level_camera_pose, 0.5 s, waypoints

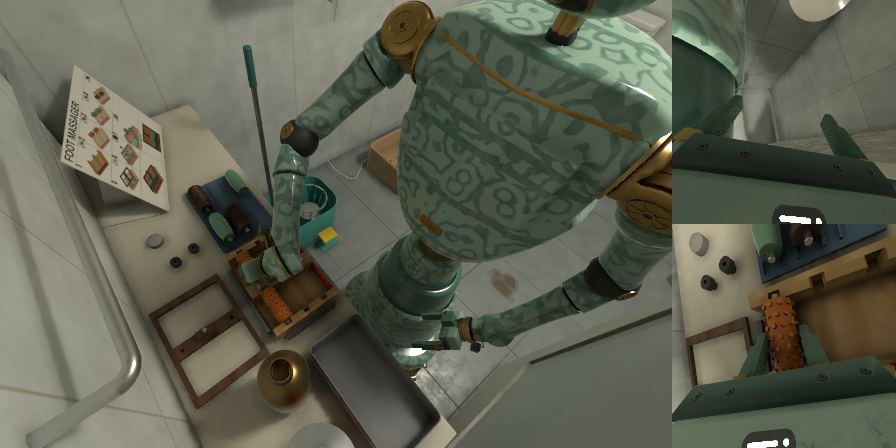R -180 804 395, -51 81 30, 76 25 60, 43. L 317 971 285, -75 64 16, -48 -36 -80, 110. Base. Camera 1606, 5 83 56, 100 -6 0
R455701349449581530576525560043 L579743321425564516452464420110 B500500500

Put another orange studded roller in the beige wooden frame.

R455701349449581530576526560058
